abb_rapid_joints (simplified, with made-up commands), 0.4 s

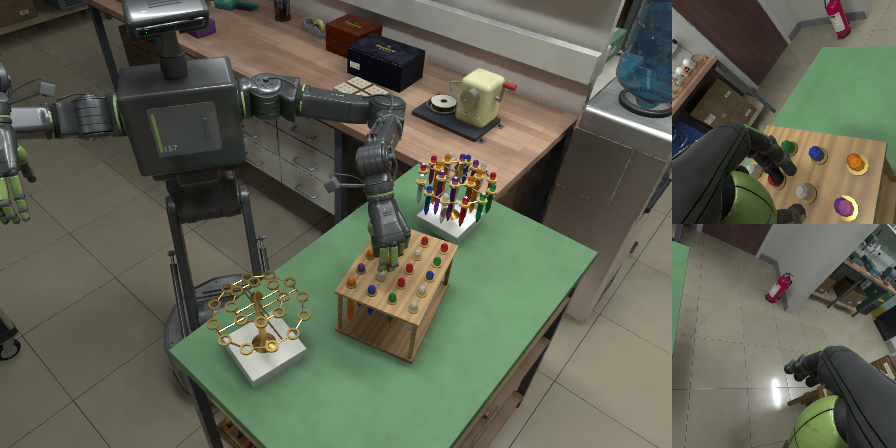R joints 127 68 -81 114 -86 99 -134, 397 -297 414, -1 0 -100, 100 0 -1, 96, tips 15 -12 123, 21 106 124, 4 106 125, -13 107 122, -28 104 102. L joints 79 68 -68 98 67 -71 35, 542 381 207, 0 0 -100, -100 -9 0, 27, tips 15 -25 124, 24 -68 126, 6 -68 125, -10 -40 66, -21 -39 60. Torso joints 463. Base. Camera 1297 84 1067, -71 18 -68, 25 97 0
T_ROB_R: MoveAbsJ [127.2,68.4,-80.9,113.9,-85.8,98.5,-133.9], v10, fine, tool0;
T_ROB_R: g_MoveTo 96.0;
T_ROB_R: Set_thumb [15.0,-12.0,123.1];
T_ROB_R: Set_index [21.1,105.7,124.2];
T_ROB_R: Set_middle [3.9,106.3,125.3];
T_ROB_R: Set_ring [-12.5,106.7,121.6];
T_ROB_R: Set_little [-28.2,104.4,102.2];
T_ROB_L: MoveAbsJ [78.6,68.4,-67.6,98.1,66.9,-71.1,34.9], v10, fine, tool0;
T_ROB_L: g_MoveTo 27.3;
T_ROB_L: Set_thumb [15.2,-25.5,124.3];
T_ROB_L: Set_index [23.9,-67.8,125.6];
T_ROB_L: Set_middle [5.8,-67.8,125.4];
T_ROB_L: Set_ring [-9.6,-40.2,65.8];
T_ROB_L: Set_little [-21.3,-38.8,59.6];
Set_torso [462.9];
Set_base [0.0,0.0,0.0];

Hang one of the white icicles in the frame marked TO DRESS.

T_ROB_R: MoveAbsJ [127.3,68.3,-80.8,113.6,-85.7,98.7,-134.1], v10, fine, tool0;
T_ROB_L: MoveAbsJ [78.4,67.8,-69.2,97.4,66.2,-69.4,35.4], v20, fine, tool0;
T_ROB_L: g_MoveTo 27.5;
T_ROB_L: Set_thumb [15.0,-25.5,124.0];
T_ROB_L: Set_index [23.9,-67.4,125.1];
T_ROB_L: Set_middle [5.8,-67.1,125.0];
T_ROB_L: Set_ring [-9.7,-40.3,65.7];
T_ROB_L: Set_little [-20.8,-38.8,60.0];
Set_torso [461.3];
Set_base [0.1,0.0,0.0];
